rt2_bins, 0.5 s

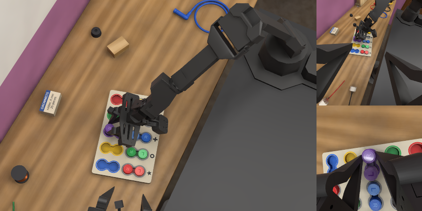R 417 -62 787, 49 19 -85, 37 -93 0, 26. L 256 146 1045, 23 -78 -58, -97 -22 -9, 66. Camera 117 366 2234, 13 -35 -93, -90 -43 3

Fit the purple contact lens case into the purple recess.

0 129 129 126 128 127 129 192 128 128 128 128 128 128 0
